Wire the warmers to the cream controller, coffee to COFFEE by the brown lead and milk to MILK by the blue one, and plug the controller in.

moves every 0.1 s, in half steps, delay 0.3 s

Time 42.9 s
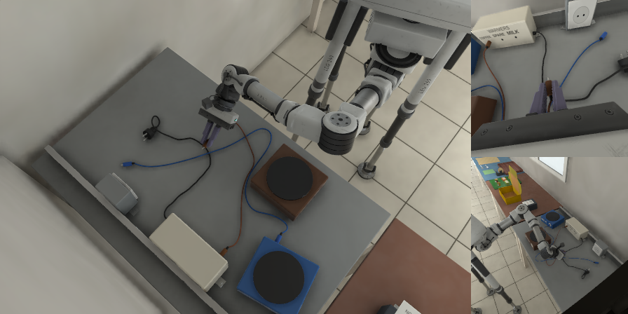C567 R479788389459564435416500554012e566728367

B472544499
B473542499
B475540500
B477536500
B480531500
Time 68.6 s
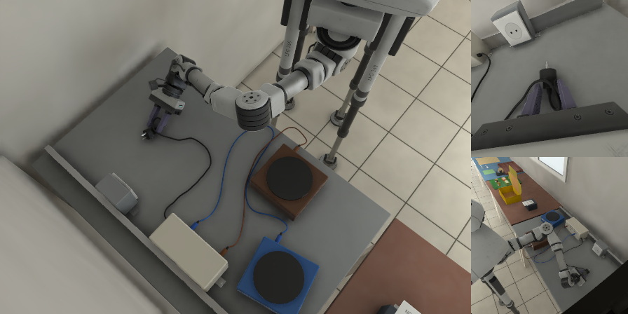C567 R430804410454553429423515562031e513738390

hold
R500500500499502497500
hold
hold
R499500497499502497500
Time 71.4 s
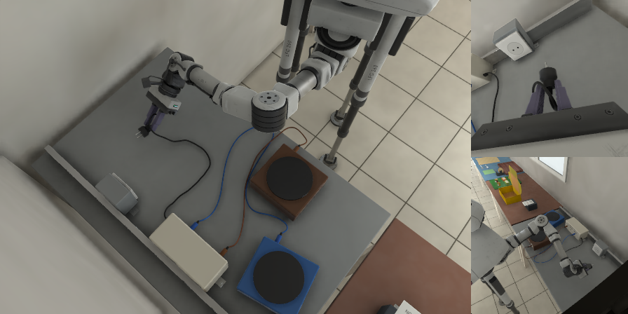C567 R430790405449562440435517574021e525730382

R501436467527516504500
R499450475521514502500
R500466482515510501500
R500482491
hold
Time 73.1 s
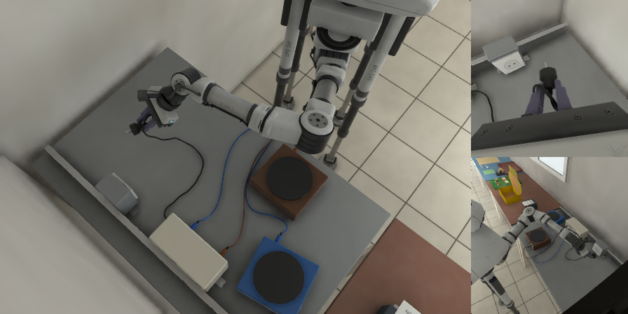C567 R429770396433573483456480587021e551730369

R497534550534514512500e513478504
R498526544538510512500e509470509
R496518534543506512500e507464513
R494510521545500513500e503460517
R492504507545494513500e501466516
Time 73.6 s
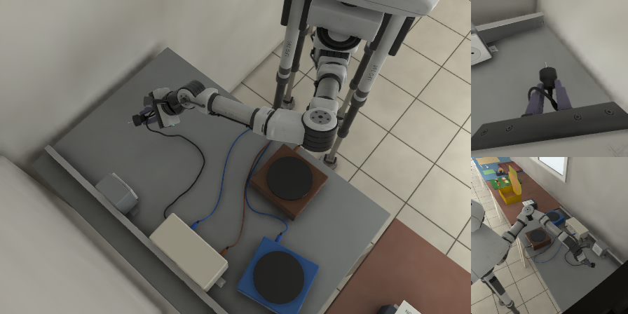C567 R428780410426566512472454584021e554725370

R493498492542488514500e504484506
R491494473542482514500e512506495
R491494451545474518500e517524484
R491494424545462522500e522530482
R496496404544456524500e524528483
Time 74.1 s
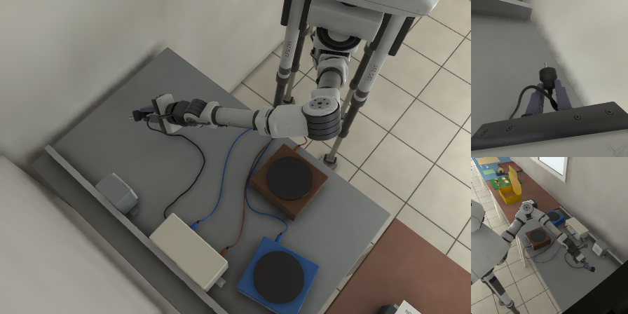C567 R426782412418549530476424560021e556719372

R506502394536454522500e524520487
R513502397526458520500e521514490
R516506410519462516500
R515504425513468513500
R514506445509476509500
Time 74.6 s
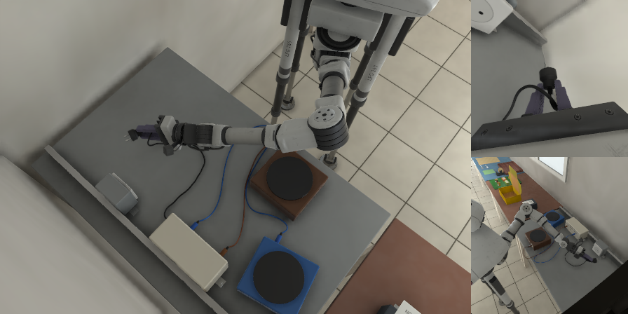C567 R425781394405526517478405524021e560725368

R511502465505486507500
R505502485
hold
hold
hold
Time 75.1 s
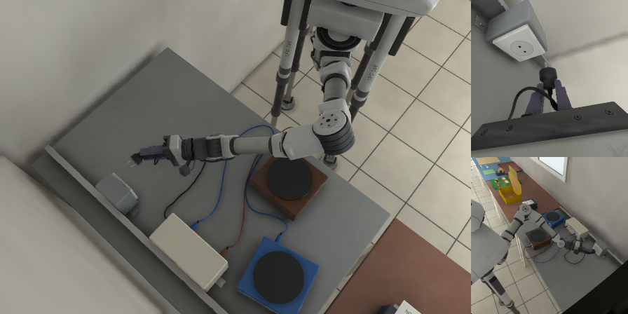C567 R429782377401515495485402509021e564727367

R500500500
R501504498500498500500
R502516492500492500500e494506499
R500530487500488500500e492524494
R497544479502486501500e487538491
R495548475501486503500e482540491
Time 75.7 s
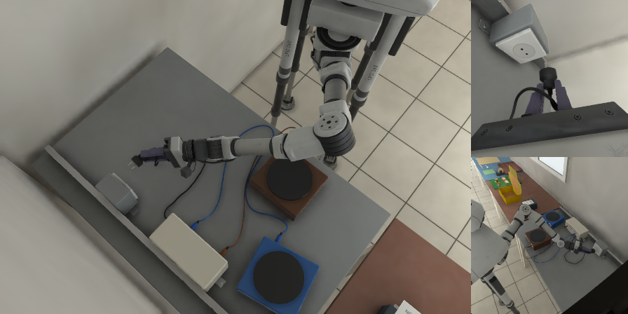C567 R429783376401514494485401508021e564728366

R493542479e483532494
R492528485500496500500e488522496
R496512491
hold
hold
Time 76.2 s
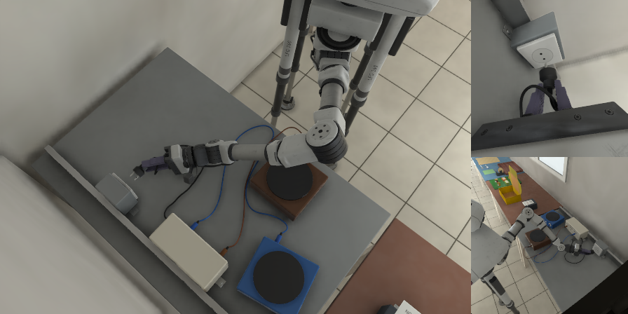C567 R428793370402513484485401506021e560737365

R490502493500498500500
R480504486
R477504484
R483502485
R487500487
R488500488
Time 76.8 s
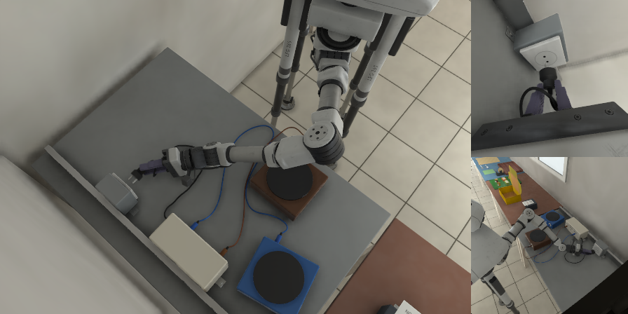C567 R425794368402514483485401506021e558739365

R488500487
R489500486
hold
R493500487
hold
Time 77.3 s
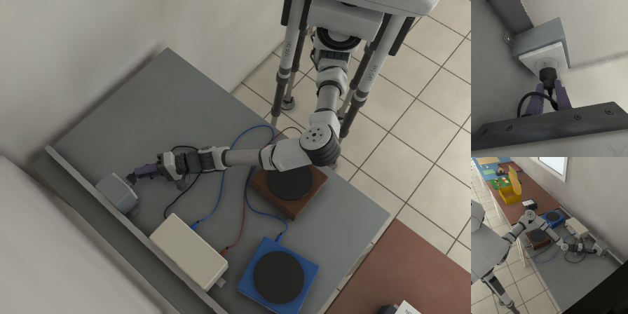C567 R423794366402513484486401506022e557741364

hold
R493500487
R487502482498496499500
R482502478
R481502475e479496505
R478500473500496500500e479498505
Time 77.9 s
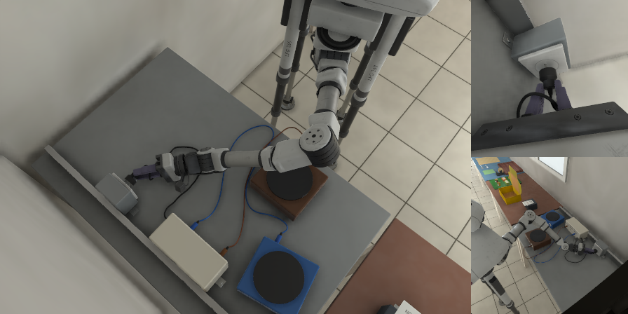C567 R422794365402514484485401506021e557742364

R476500472500494500500e478504505
R476500472e480506504
Re480506504
hold
hold
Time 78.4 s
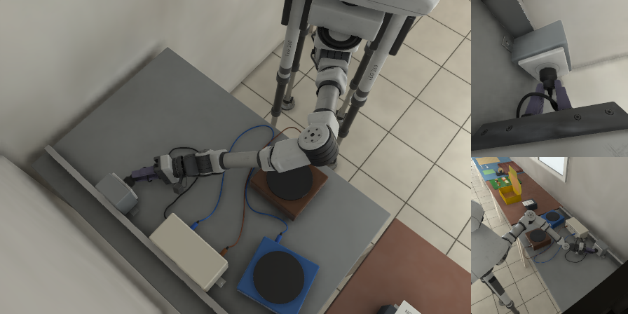C567 R421794363402514484485401506022e556742365

R476500472497492501500
R474500471497490501500
R474500471496490500500
R472500471496490500500
R472502471494490499500
hold
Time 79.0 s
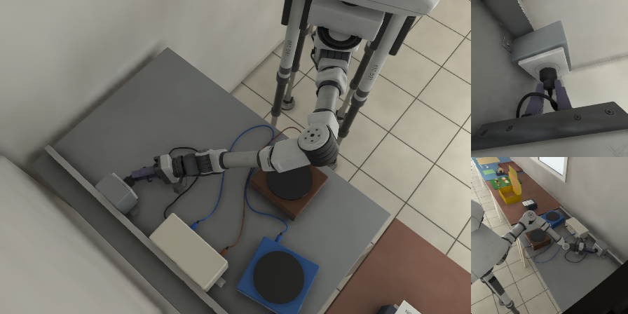C567 R421795363402514483484401507022e555741365

R473500469
R475500470504496502500
R475498470505496503500
R477498471507496504500
R477498471509496504500
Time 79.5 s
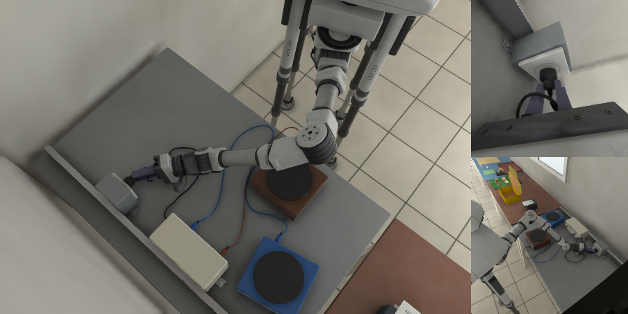C567 R421795363403515481484402509022e554740365

R477498471508496506500
R477498471504494504500
R478498471499492502500e477496506
R478498471497490501500e473486509
R478498471496490500500
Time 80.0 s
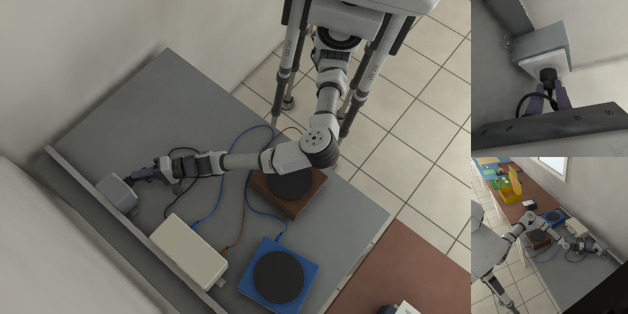C567 R420795363402514486485401504022e557744364

hold
hold
R477500475
R476500477497492501500
R475502479
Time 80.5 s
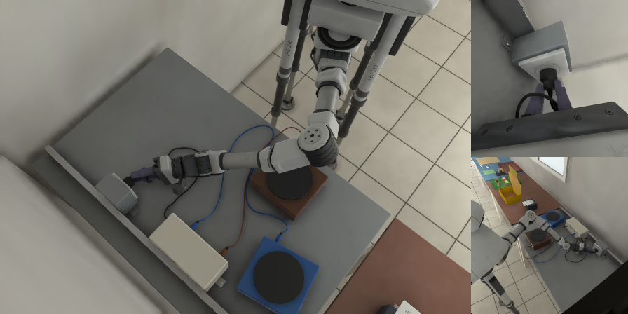C567 R420795363402514484485401505022e556742365

R474502480499490502500
hold
R471502481
R471502481500492500500
hold
R471502481500496500500
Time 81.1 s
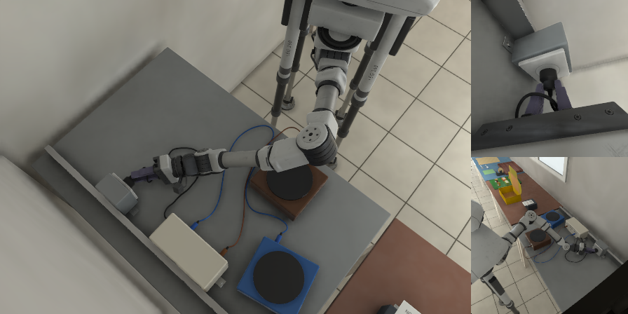C567 R420795363403514482485401506022e555741365

R472502479
hold
hold
R470504479
R468506479
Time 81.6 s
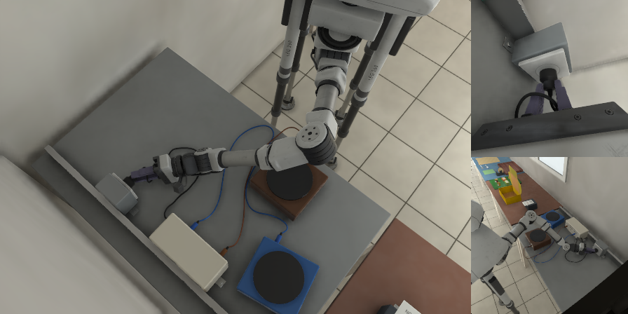C567 R420795363403514481485401506022e554741365

R466506479498496499500
hold
R463506479499496497500
R463502479
R464500478500496500500
R464500478501496503500
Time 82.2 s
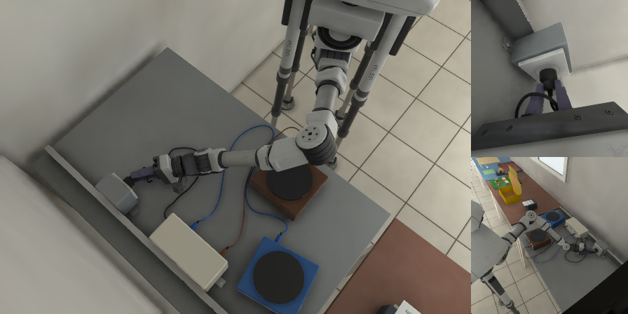C567 R420795363403514481485401507022e554741365

R467498477503496504500
R468500475504494504500
hold
R468502475
R467504477502494501500
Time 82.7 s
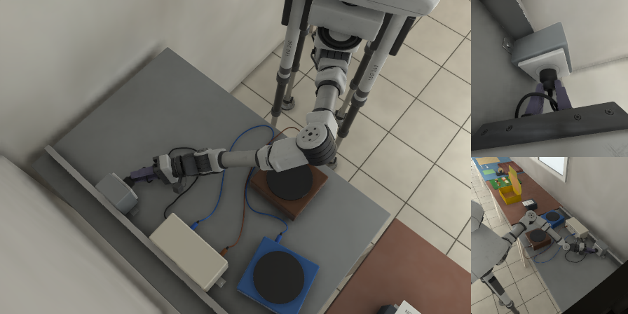C567 R420795363403514482485401507022e554741365

R465504476500494500500
hold
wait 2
R475502483501496498500
R483502489500498500500
R491500496e492494503
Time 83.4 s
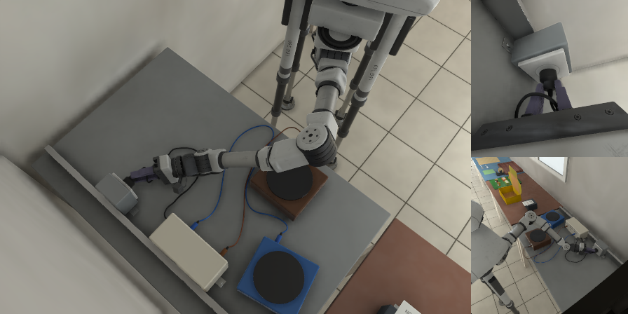C567 R420795363403513482486401506022e555742365

R498500499500500500500e495496502
R501500503e499492502
hold
R503500504
hold
